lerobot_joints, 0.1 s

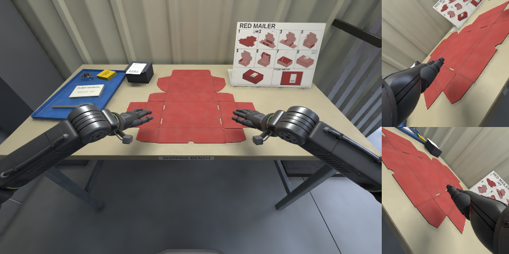R joints 39 58 -42 127 43 -69 39, 497 -193 836, 15 5 -99, 94 30 16, 26, tips 46 87 62, 22 122 80, 4 129 85, -15 122 82, -34 103 71. L joints 40 57 -43 127 43 -70 39, 499 184 836, 15 -5 -99, -94 31 -15, 24, tips 47 -87 62, 22 -121 81, 4 -127 88, -15 -121 82, -33 -102 74. Torso joints 590. Base. Head 0 47. Camera 132 0 1260, 68 0 -73, 0 -100 0
{"right_j1.pos": 39.0, "right_j2.pos": 58.0, "right_j3.pos": -41.6, "right_j4.pos": 127.4, "right_j5.pos": 43.0, "right_j6.pos": -69.2, "right_j7.pos": 39.5, "right_grip.pos": 32, "right_thumb_x.pos": 46.4, "right_thumb_y.pos": 87.1, "right_thumb_z.pos": 62.4, "right_index_x.pos": 22.3, "right_index_y.pos": 121.8, "right_index_z.pos": 80.2, "right_middle_x.pos": 3.9, "right_middle_y.pos": 128.8, "right_middle_z.pos": 85.5, "right_ring_x.pos": -14.7, "right_ring_y.pos": 121.6, "right_ring_z.pos": 81.7, "right_little_x.pos": -33.7, "right_little_y.pos": 103.0, "right_little_z.pos": 71.5, "left_j1.pos": 40.5, "left_j2.pos": 56.5, "left_j3.pos": -43.0, "left_j4.pos": 126.9, "left_j5.pos": 42.6, "left_j6.pos": -70.1, "left_j7.pos": 39.5, "left_grip.pos": 30, "left_thumb_x.pos": 46.7, "left_thumb_y.pos": -87.0, "left_thumb_z.pos": 62.2, "left_index_x.pos": 22.4, "left_index_y.pos": -120.6, "left_index_z.pos": 80.9, "left_middle_x.pos": 4.0, "left_middle_y.pos": -127.2, "left_middle_z.pos": 88.0, "left_ring_x.pos": -15.0, "left_ring_y.pos": -121.4, "left_ring_z.pos": 81.9, "left_little_x.pos": -33.1, "left_little_y.pos": -101.6, "left_little_z.pos": 73.8, "t1.pos": 590.0, "forward.pos": 0.0, "left.pos": 0.0, "turn_left.pos": 0.0, "pan.pos": 0.1, "tilt.pos": 47.1}

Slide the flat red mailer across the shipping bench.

{"right_j1.pos": 39.9, "right_j2.pos": 56.9, "right_j3.pos": -41.8, "right_j4.pos": 125.0, "right_j5.pos": 43.8, "right_j6.pos": -69.2, "right_j7.pos": 38.5, "right_grip.pos": 32, "right_thumb_x.pos": 46.5, "right_thumb_y.pos": 87.0, "right_thumb_z.pos": 62.4, "right_index_x.pos": 22.4, "right_index_y.pos": 122.9, "right_index_z.pos": 79.3, "right_middle_x.pos": 4.1, "right_middle_y.pos": 128.3, "right_middle_z.pos": 85.9, "right_ring_x.pos": -14.9, "right_ring_y.pos": 120.9, "right_ring_z.pos": 82.2, "right_little_x.pos": -33.8, "right_little_y.pos": 103.0, "right_little_z.pos": 71.5, "left_j1.pos": 41.1, "left_j2.pos": 55.7, "left_j3.pos": -43.2, "left_j4.pos": 124.6, "left_j5.pos": 43.0, "left_j6.pos": -69.6, "left_j7.pos": 38.6, "left_grip.pos": 31, "left_thumb_x.pos": 47.1, "left_thumb_y.pos": -86.7, "left_thumb_z.pos": 62.7, "left_index_x.pos": 22.5, "left_index_y.pos": -120.6, "left_index_z.pos": 81.0, "left_middle_x.pos": 4.0, "left_middle_y.pos": -128.9, "left_middle_z.pos": 85.2, "left_ring_x.pos": -15.0, "left_ring_y.pos": -121.4, "left_ring_z.pos": 81.9, "left_little_x.pos": -33.9, "left_little_y.pos": -102.9, "left_little_z.pos": 71.7, "t1.pos": 590.0, "forward.pos": 0.0, "left.pos": 0.1, "turn_left.pos": 0.0, "pan.pos": 0.0, "tilt.pos": 47.1}
